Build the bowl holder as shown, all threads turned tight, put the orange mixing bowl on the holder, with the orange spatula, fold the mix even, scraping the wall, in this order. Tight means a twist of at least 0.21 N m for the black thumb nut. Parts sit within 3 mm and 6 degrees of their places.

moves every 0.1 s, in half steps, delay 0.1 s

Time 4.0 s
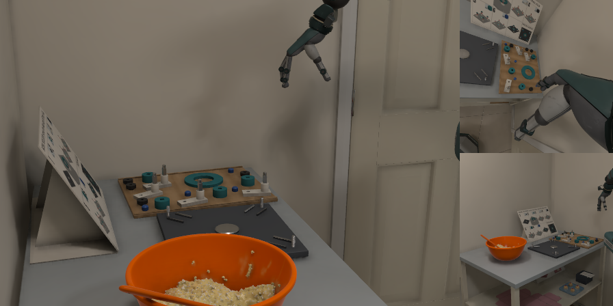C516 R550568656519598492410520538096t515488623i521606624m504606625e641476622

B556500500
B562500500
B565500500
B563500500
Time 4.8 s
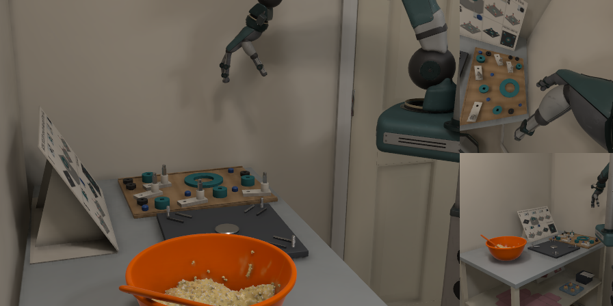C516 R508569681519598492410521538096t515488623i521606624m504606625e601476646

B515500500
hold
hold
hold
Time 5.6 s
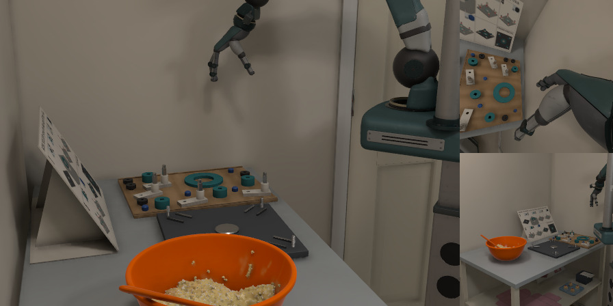C516 R502569685519598492410521538096t515488623i521606624m504606625e594476650

R500528500e502530499
R500542500e500542500
R500550500e497544502
R500550500e497544502
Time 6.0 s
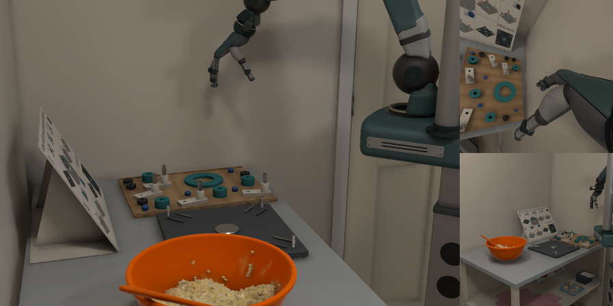C516 R502574685519598492410521538096t515488623i521606624m504606625e594481650

R500546500e498544501
R500546500e500544500
R500544500e500544500
R500542500e500544500
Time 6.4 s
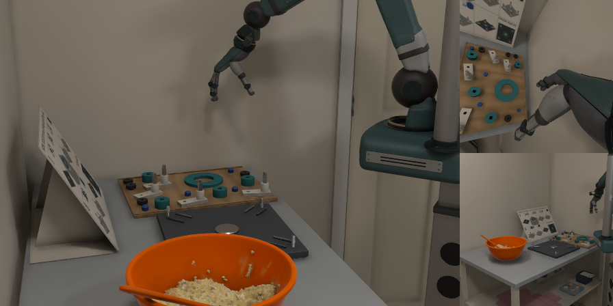C516 R502585685519598492410521538096t515488623i521606624m504606625e594491651

R500542500e502544499
R500544500e500544500
R500544500e500544500
R501544502e500544500
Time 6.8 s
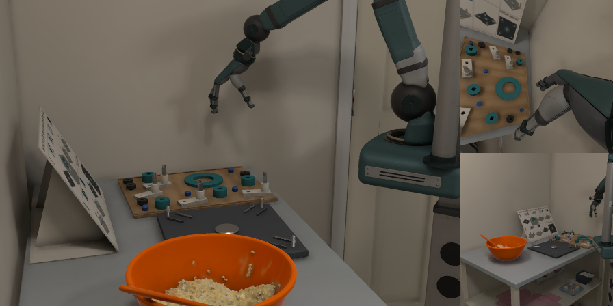C516 R502594685519598492410521538096t515488623i521606624m504606625e594500651

R501542502e502544499
R500538500e502544499
R500530500e505542497
R500518500e503526498
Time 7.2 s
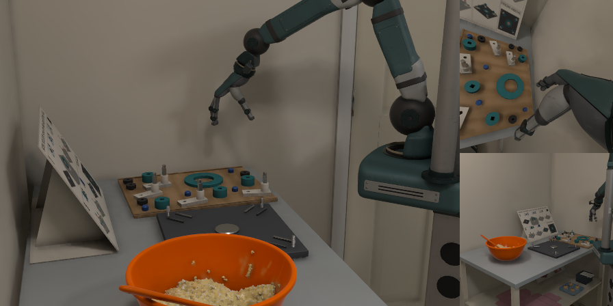C516 R502603685519598492410521538096t515488623i521606624m504606625e594509651

hold
R500500500
hold
hold
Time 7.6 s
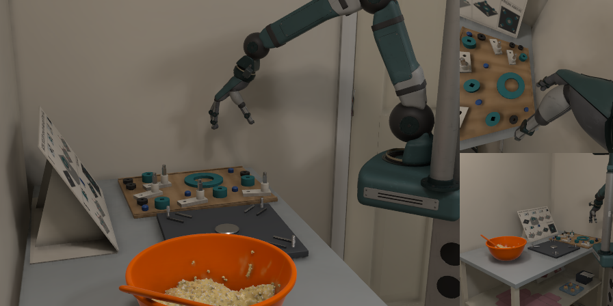C516 R502605685519598492410521538096t515488623i521606624m504606625e594512650

hold
Rt500499500i500502500
Rt500493497i500508496m500504498
Rt498486492i500516491m500513492
Rt500481488i500521486m500516489
Rt500482487i500519485m500516488
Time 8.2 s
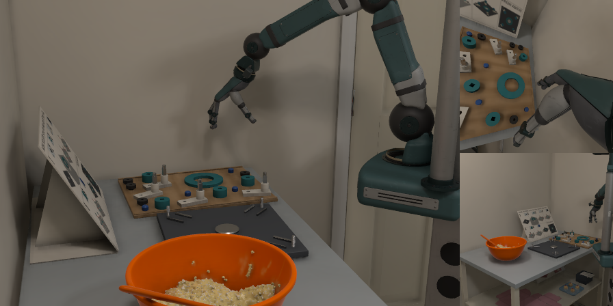C516 R502605685519598492410521538096t514478618i521614621m504614621e594512650

Rt501488490m500511491
Rt502494494m500509493
Rt501498498
Rt498500499i500501499
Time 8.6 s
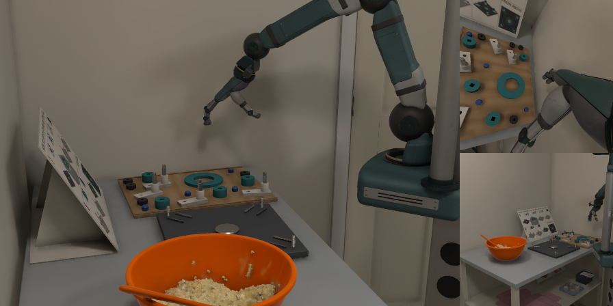C516 R502605685519598492410521538096t516464607i521629608m504629609e594512650

R494500499501500502500t499501501i500499501m500500501
R485500495503498505500i500499501m500499501
R467500488505494511500t501502502m500499500
R443500481507492519500t501506504i500496503m500497501
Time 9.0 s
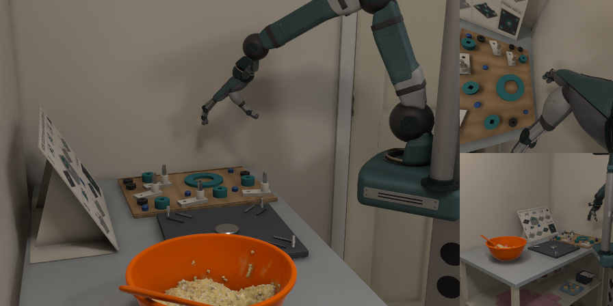C516 R500605684517598493409518537096t515465608i521628608m504630609e594512650

R431506477509490522500t500503502i500495504m500495504
R434520478507492522500t500504503i500495504m500496504
R448536481505494516500t500502502i500496503m500496504
R467556488504496510500t500502503i500498502m500497503
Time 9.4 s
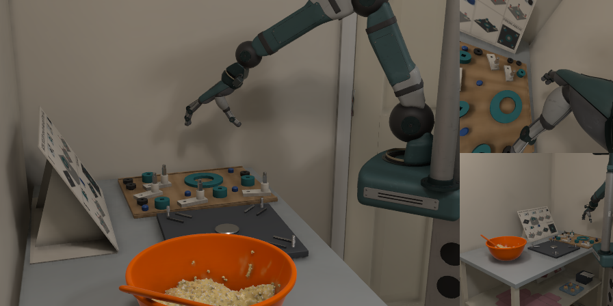C516 R486608680503600499405503532096t515469611i521624612m504625613e589514650

R481568493t500503502i500498501m500499501
R487574494t500510506i500491504m500495502
R488574496500498500500t500501500i500499500m500499500
R488572496t500505502i500496502m500496501
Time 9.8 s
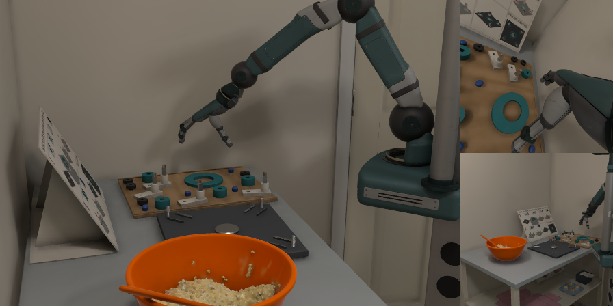C516 R482622679500600500405500530096t515475615i521618615m504621615e581518652

R491560496t500495497i500505498m500502499
R494544499t500500501i500501500m500499500
R497524499t500506503i500497501m500498501
R499510498t500512506i500492504m500495502
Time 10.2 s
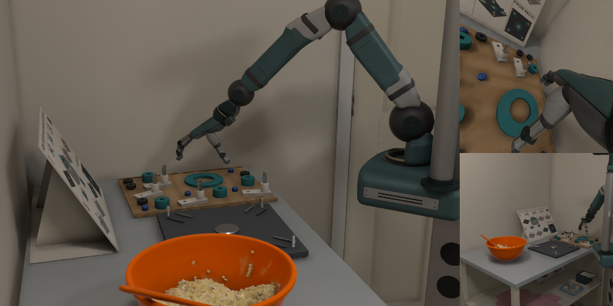C516 R480633678501600500404501529096t515474615i521620615m504621615e573523654

Rt500496498i500503499m500502500
Rt500492496m500504499
hold
Rt500496497
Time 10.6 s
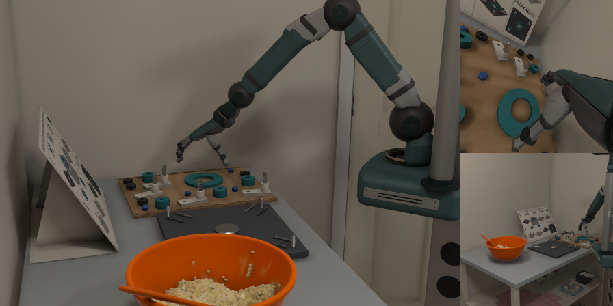C516 R480634678500600500404500529096t515474615i521621615m504622615e573524654

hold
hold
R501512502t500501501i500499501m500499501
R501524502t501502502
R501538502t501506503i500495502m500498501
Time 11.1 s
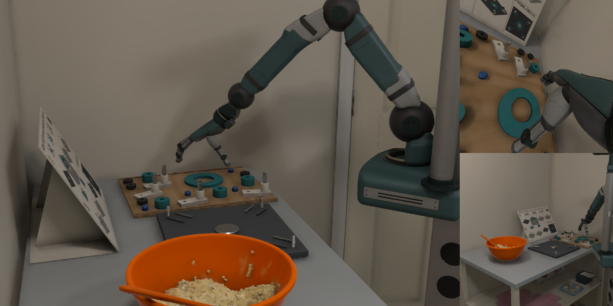C516 R480635678500600500404500529096t515472614i521622614m504622615e572524654

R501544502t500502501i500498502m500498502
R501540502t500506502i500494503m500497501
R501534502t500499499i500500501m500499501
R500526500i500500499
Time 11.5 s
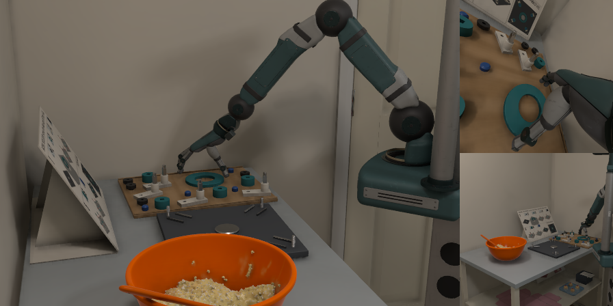C516 R480644679501600500404500529096t515478616i521616617m504619617e567528656

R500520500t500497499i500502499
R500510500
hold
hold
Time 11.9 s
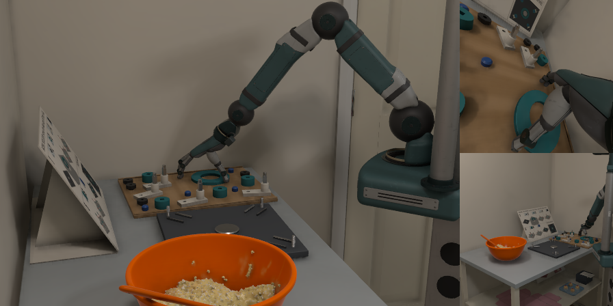C516 R480647679500600500404500529096t515475615i521619616m504620617e566529656

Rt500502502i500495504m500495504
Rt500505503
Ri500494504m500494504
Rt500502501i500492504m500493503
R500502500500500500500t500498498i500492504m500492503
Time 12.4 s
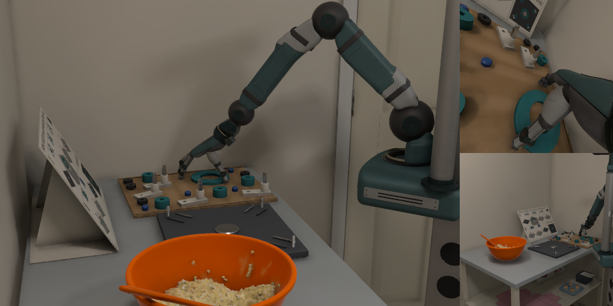C516 R480646679500600500404500529096t515478617i521614620m504617620e566529656

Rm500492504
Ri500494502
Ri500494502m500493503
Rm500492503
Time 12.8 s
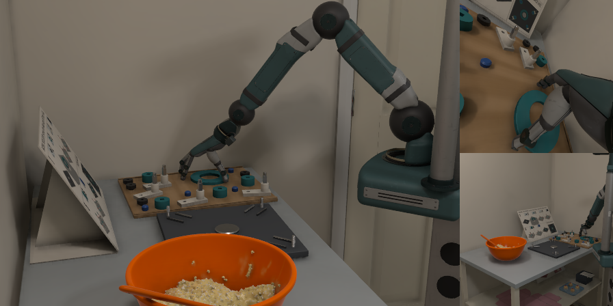C516 R480646679499600501404499529096t516476616i521606624m504614623e566529656

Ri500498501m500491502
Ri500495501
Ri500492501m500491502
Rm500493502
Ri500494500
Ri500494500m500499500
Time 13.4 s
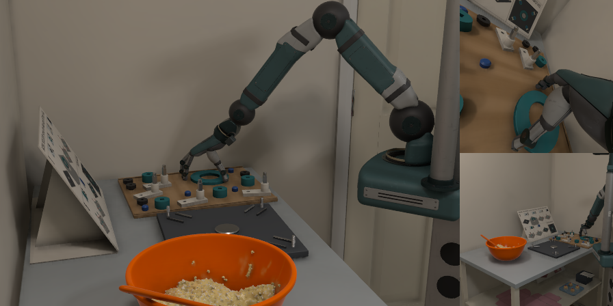C516 R480646679498600501404498529096t515476616i521599625m504610624e566529656

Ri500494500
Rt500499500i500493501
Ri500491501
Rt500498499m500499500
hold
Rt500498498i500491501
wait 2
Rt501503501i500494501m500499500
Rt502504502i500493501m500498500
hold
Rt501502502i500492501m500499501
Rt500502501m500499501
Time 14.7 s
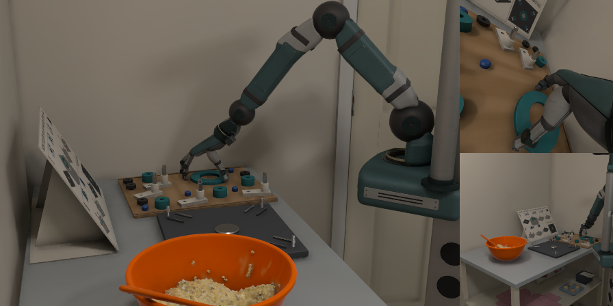C516 R480646679498600500404498529096t515477616i521596624m504607624e566529656

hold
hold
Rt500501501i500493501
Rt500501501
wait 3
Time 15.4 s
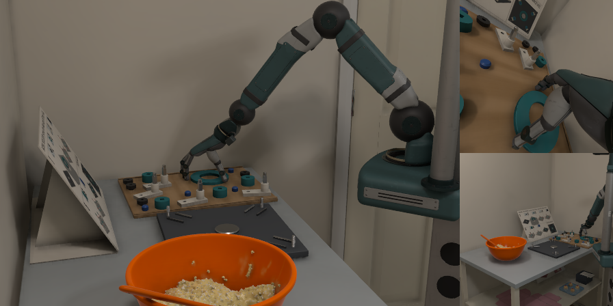C516 R480646679498600501404498529096t515478617i521595625m504607624e566529656

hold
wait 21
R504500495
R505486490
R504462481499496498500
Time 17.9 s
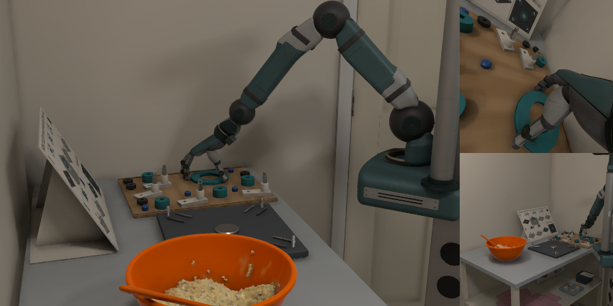C516 R480645678499600500404499529096t515479617i521590625m504607625e567528656

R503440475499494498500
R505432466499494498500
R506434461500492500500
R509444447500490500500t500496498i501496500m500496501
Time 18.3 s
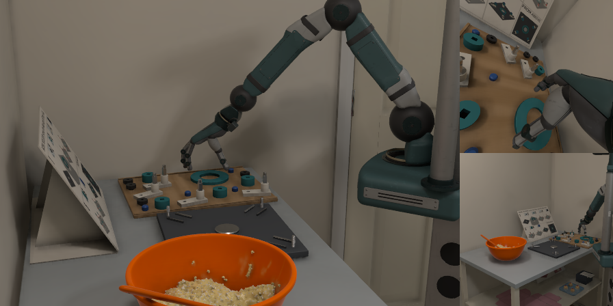C516 R481633672500600500403500526096t515479617i521588626m504607625e573523652

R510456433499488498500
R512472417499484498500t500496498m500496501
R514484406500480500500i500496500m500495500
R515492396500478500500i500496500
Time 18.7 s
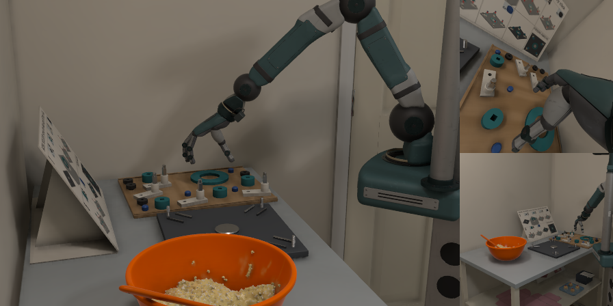C516 R484625658500600500401500516096t515475616i522584626m504603626e580518647

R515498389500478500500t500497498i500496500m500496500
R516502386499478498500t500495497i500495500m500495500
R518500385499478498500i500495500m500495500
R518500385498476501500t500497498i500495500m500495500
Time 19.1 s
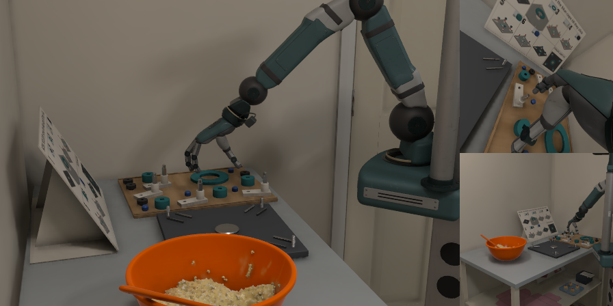C516 R487625636500600501400500499096t515471613i521579626m504597625e584516641

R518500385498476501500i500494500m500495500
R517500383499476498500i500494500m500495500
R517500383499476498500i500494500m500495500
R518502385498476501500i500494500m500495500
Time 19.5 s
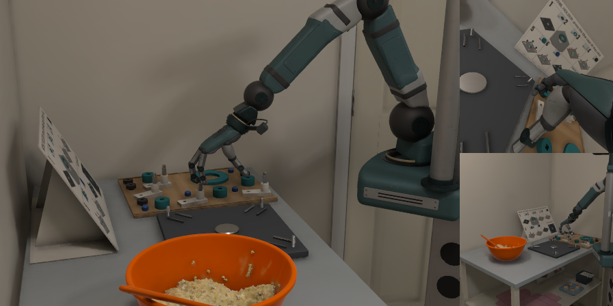C516 R491625613500600501402500482096t515469612i521572626m504591625e585515634

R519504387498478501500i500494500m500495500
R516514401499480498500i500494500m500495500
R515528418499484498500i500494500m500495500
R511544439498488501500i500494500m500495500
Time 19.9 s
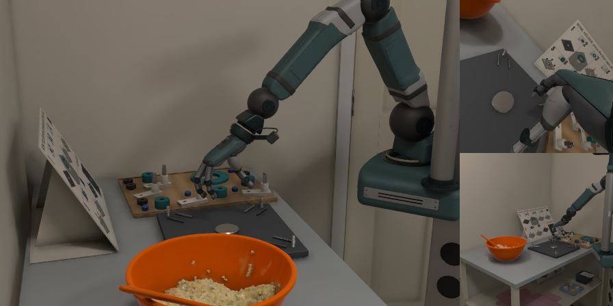C516 R494627593500600501406500467091t515469612i521565626m504585625e584517628

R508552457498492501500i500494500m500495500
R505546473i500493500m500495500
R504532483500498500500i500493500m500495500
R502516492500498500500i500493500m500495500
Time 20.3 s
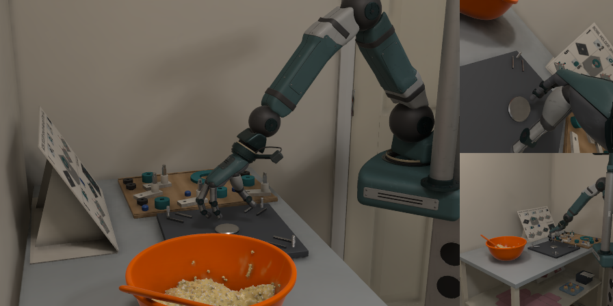C516 R495636585500600500407500462084t515469612i521557626m504579625e578520623

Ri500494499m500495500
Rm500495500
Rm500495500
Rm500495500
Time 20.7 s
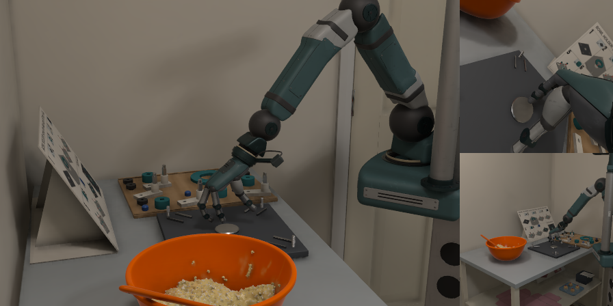C516 R495637584500600500408500462077t515469612i521550625m504573625e577521622

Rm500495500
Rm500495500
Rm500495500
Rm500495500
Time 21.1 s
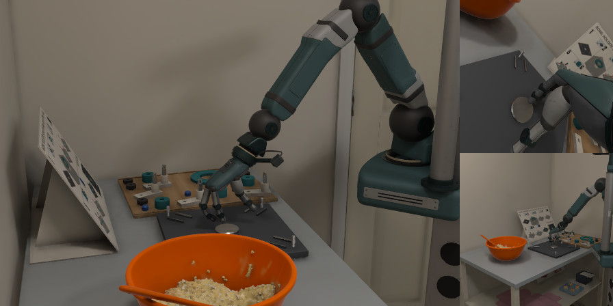C516 R495637584500600500408500462074t515469612i521550625m504567625e577521622

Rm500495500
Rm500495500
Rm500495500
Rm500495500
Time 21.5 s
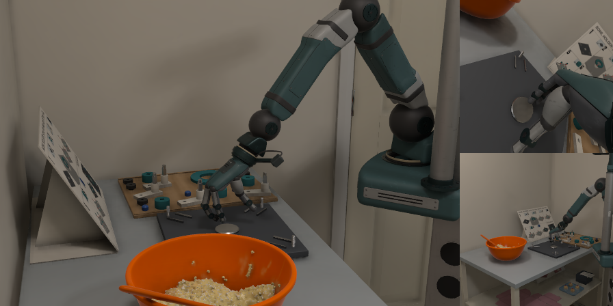C516 R495637584500600500408500462071t515469612i521550625m504561626e577521622

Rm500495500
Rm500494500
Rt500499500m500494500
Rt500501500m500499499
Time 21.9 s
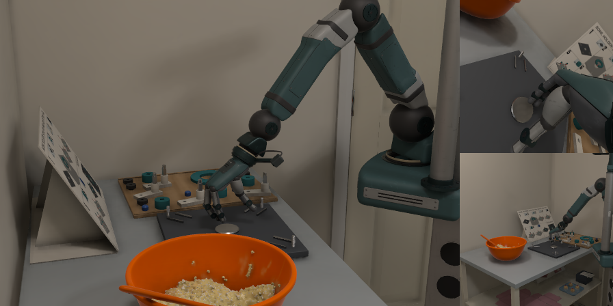C516 R495637584500600500408500462068t515469612i521550625m504554626e577521622

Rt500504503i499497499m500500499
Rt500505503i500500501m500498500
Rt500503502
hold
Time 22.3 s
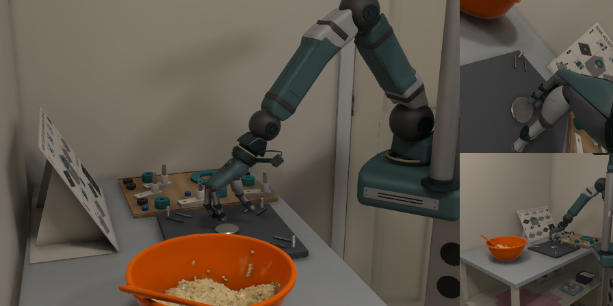C516 R495637584500600500408500462063t515472614i521550625m504552625e577521622

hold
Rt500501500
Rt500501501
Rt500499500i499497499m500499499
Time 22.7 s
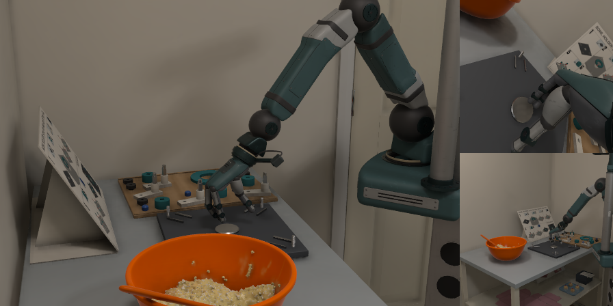C516 R495637584500600500408500462062t515474615i521550626m504550625e577521622

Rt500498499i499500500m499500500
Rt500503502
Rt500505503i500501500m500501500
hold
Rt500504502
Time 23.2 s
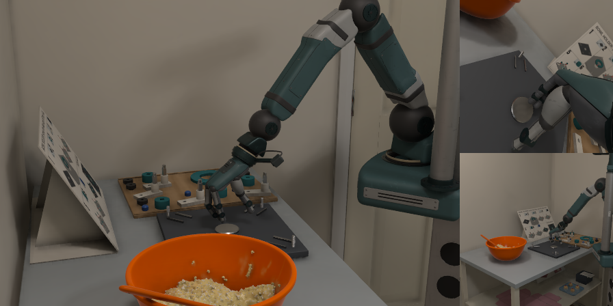C516 R495637584500600500408500462059t515477617i521550625m504550625e577521622

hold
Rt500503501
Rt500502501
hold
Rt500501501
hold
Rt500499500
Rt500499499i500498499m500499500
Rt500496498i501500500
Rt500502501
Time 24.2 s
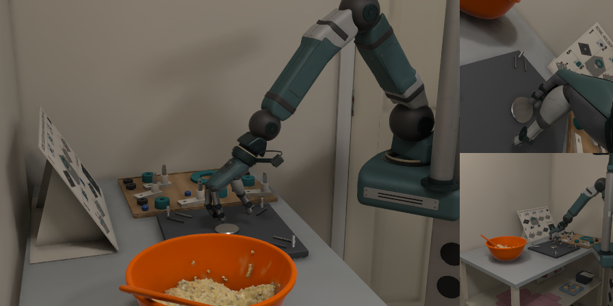C516 R495637584500600500408500462055t515480619i521549625m504550625e577521622

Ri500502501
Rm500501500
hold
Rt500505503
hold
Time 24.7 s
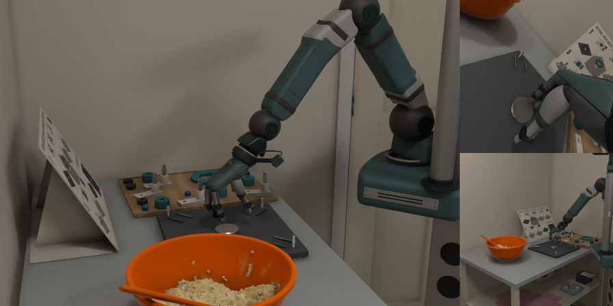C516 R495637584500600500408500462054t515482620i521551626m504551625e577521622

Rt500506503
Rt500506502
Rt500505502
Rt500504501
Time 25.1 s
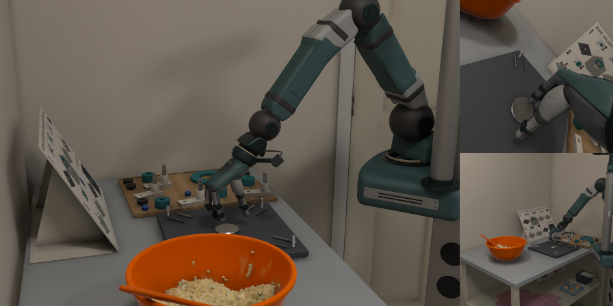C516 R495637584500600500408500462047t515489623i521551626m504551625e577521622

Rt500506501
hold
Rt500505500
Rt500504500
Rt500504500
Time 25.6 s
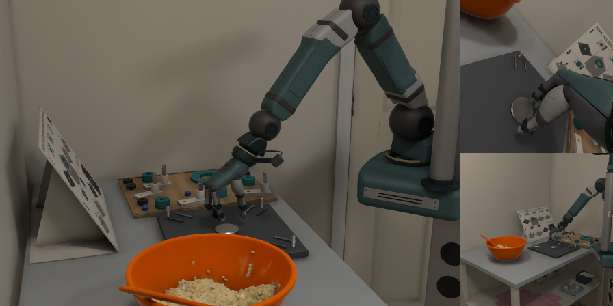C516 R495637584500600500408500462040t515496625i521551626m504551625e577521622

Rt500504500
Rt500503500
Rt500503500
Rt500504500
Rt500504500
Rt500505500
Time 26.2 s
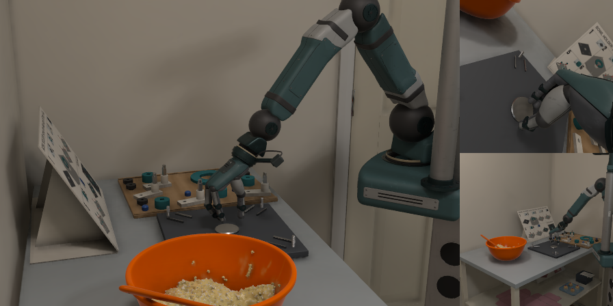C516 R495637584500600500408500462032t515504625i521551626m504551625e577521622

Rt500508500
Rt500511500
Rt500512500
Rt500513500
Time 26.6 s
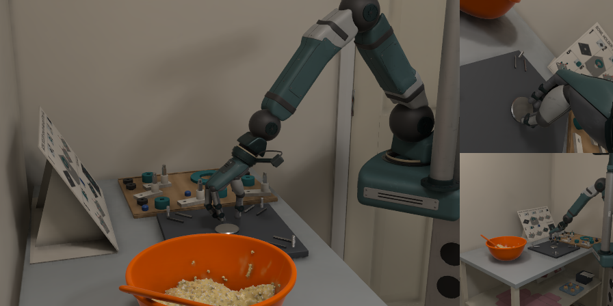C516 R495637584500600500408500462021t515515625i521551626m504551625e577521622

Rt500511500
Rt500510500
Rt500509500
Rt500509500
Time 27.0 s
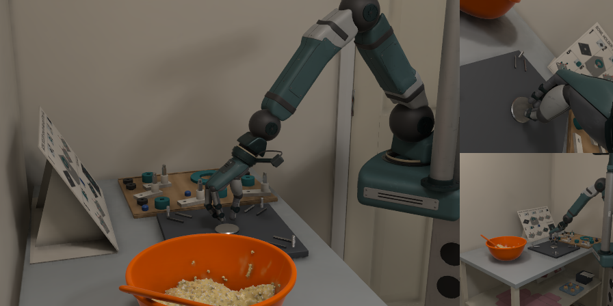C516 R495637584500600500408500462010t516526625i521551626m504551625e577521622

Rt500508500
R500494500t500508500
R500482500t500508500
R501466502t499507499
